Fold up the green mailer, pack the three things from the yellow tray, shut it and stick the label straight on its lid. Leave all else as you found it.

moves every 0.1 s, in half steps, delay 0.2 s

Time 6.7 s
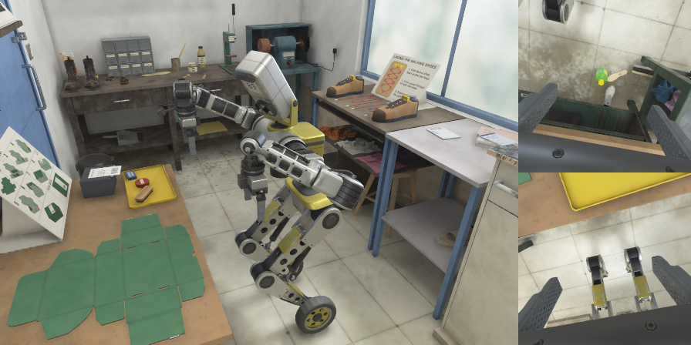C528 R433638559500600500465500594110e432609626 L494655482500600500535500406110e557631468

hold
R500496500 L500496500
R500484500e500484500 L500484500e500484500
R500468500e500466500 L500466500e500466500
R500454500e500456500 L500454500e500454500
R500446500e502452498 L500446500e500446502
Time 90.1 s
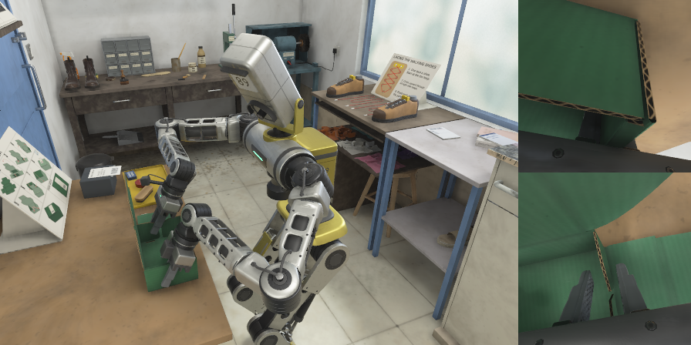C528 R414669479453586480461500592029e415621558 L434679430455587481538500408009e509643391

R474472585510500476500
R476496591513500466491
R480512594517500460500
R480518592519500458492
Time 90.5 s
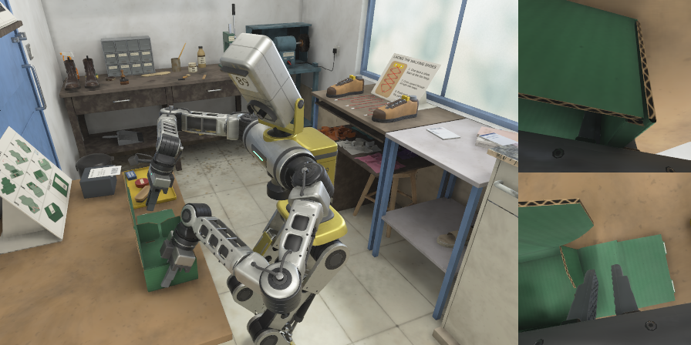C528 R409659494467593486462500592008e416614571 L433679430455587481538500408009e509643391

R480528588517500462500
R480540580513500470500
R481564564508502482500
R483580546
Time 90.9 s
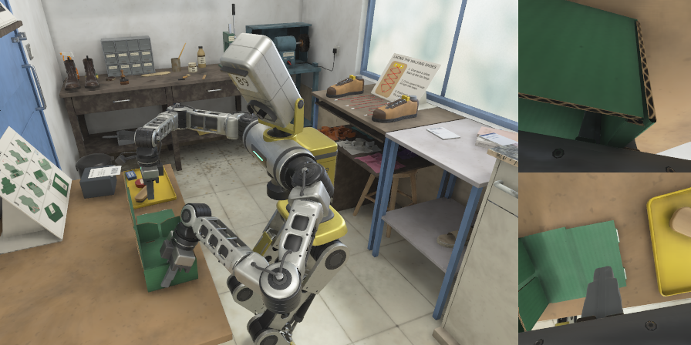C528 R405664514494600498461500592000e419617584 L433679430455587481538500408009e509643391

R491574526
R496556508
R500530500
hold
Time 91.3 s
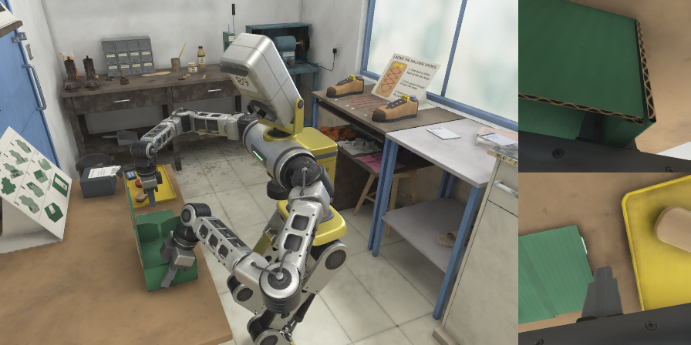C528 R402679522500600500462500593000e422623591 L433679430455587481538500408009e509643391

R500500500500500500500
hold
hold
R498506496500498500500
R500510494
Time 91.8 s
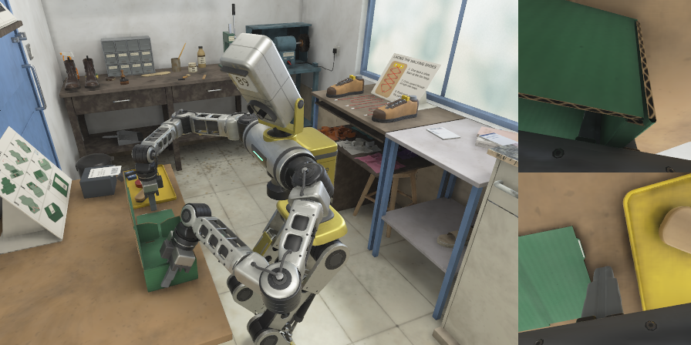C528 R402681522500600500462500593000e422624591 L433679430455587481539500408009e509643391

R502508490
R504504488e496494492
R506500486
R506500486498500500500
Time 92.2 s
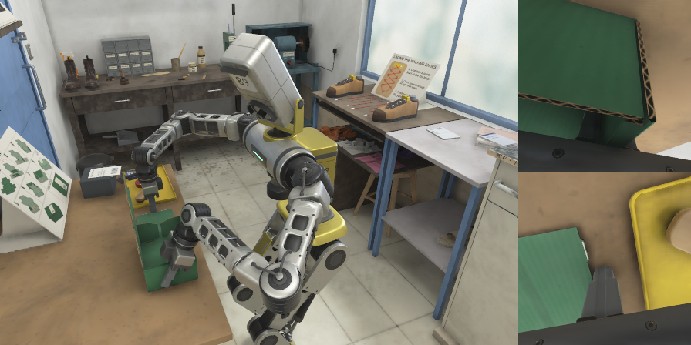C528 R402682521500600500461500592000e422625590 L433679430455587481538500408009e509643391

R504496490490500496500
R504490492478502490500
R504488492468504487500
R506488492464504487500
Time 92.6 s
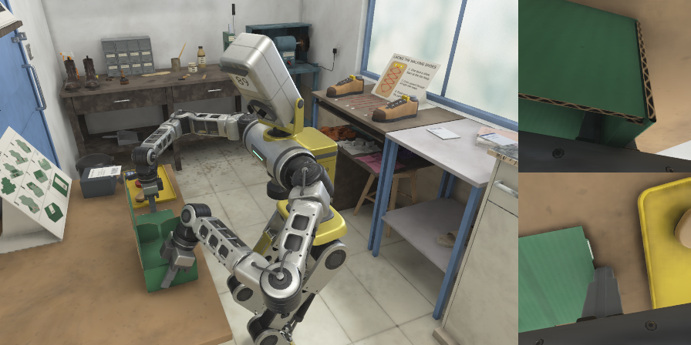C528 R403682519502600496462504592000e421624590 L434679430455587481539499408009e510642391

R506490492464504487500
R506490490462506485500
R504490488462508487500
R506490488462508487500 L498502504
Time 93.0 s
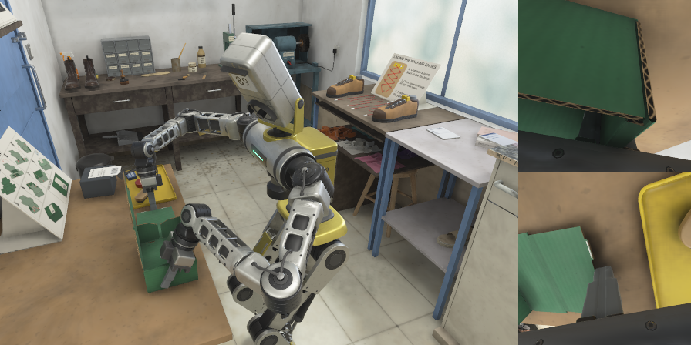C528 R403680518510595472467530589000e426626599 L434679429455587481538499408009e510642391

R508490486462508489500
R508490486462508489500
R508488484462508489500
R508488482462508489500
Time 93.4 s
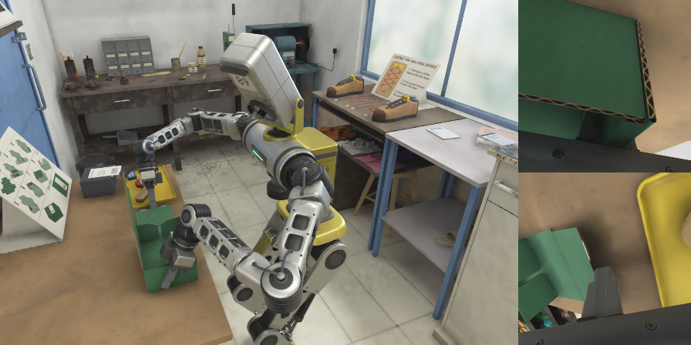C528 R404677517516581444477558578000e434629608 L434679429455587481539499408009e510642391

R508482482466508491500
R508480482470508493500
R510478480476504494500
R510478476484502496500
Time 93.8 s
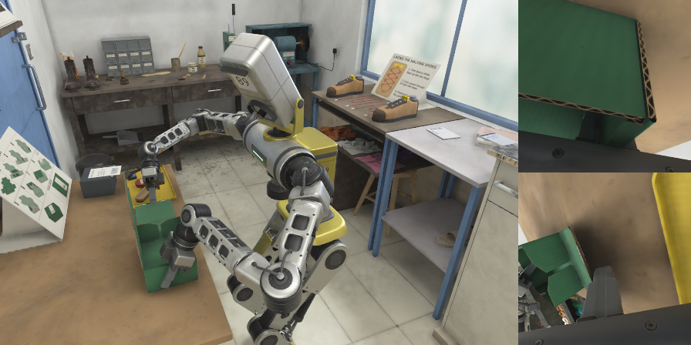C528 R406674514518566427484576564000e437631612 L434679430455587481538499408009e510642391

R513482468496500498500
R515488460506502502500
R511490456514506510500
R511490448516514518515e473484475 L496502506500500504500
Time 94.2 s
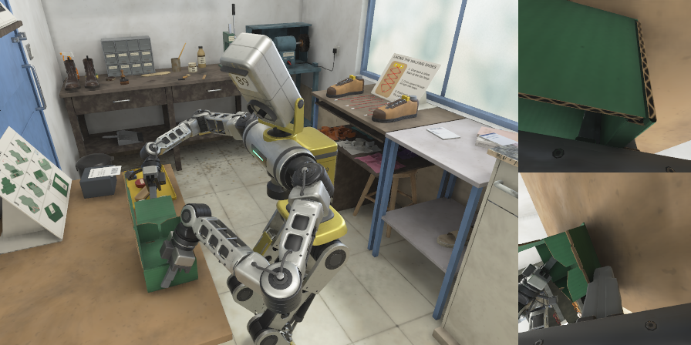C528 R408670508518559421487581558000e438632612 L434679429455587481539499408009e510642391

R499482452513520528500e478476480
R493474460507522532540
R495466462499520532500
R499458460493514530508
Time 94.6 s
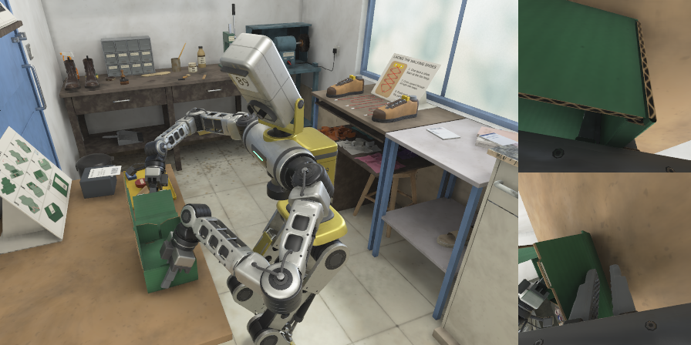C528 R409667499500568427482572567030e433628608 L434679429455587481539500408009e510643391

R505460454492508524500
R511468448494504516500
R517480444496502510500
R521492444498502504504
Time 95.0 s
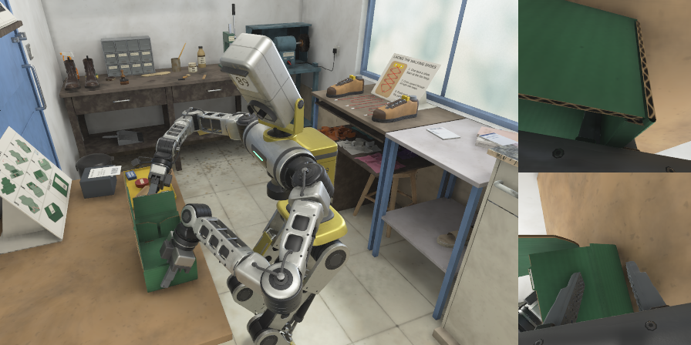C528 R409659490480563425474570566052e430627604 L433679430454587481539500408009e510643391

R519504452500500502500
R515510464502500502500
R510508480
hold
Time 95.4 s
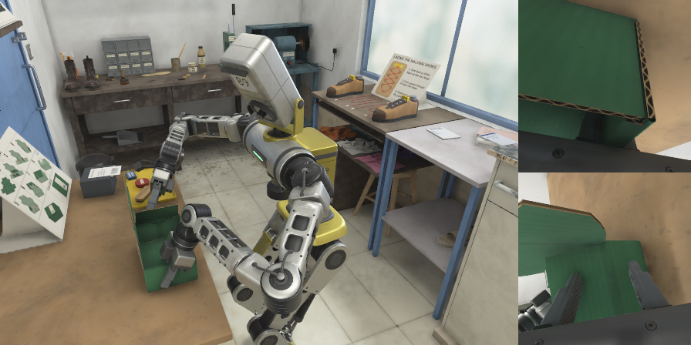C528 R413658479477562425472570566056e423629593 L433679430454587481539501408009e510643391

hold
hold
hold
R502510496510500502500
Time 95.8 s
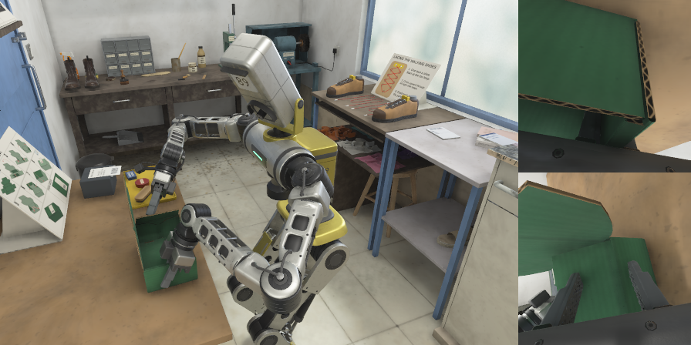C528 R414658477477562425472570566056e422630590 L433679430455587481539500408009e510643391

R504514492520500508497
R504516490530498511500
R504520494538498515495
R502520496542500517500 L500502502
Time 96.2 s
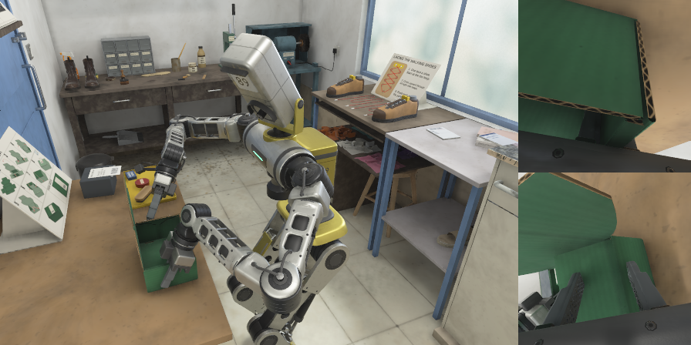C528 R414660476474568431470562572053e421629587 L433679430455587481539500408009e510643391

R502520498544500517491e480464426
R498518502544500517500e484460426
R500522504542500517494
R498528504540500515500
